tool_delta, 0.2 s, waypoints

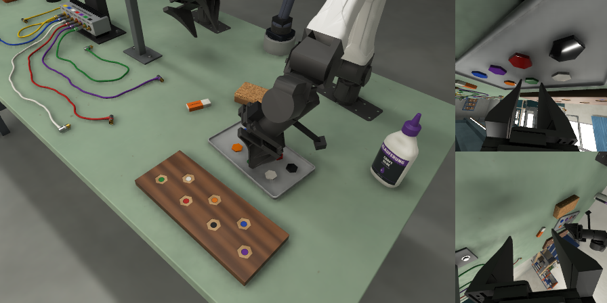R -57 445 911, 20 76 -62, 81 -48 -33, 75. L 65 527 486, -62 79 2, -4 0 -100, 34. Camera 545, 1 72 69, 100 -2 0

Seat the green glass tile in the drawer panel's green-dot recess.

L500500500500500500493
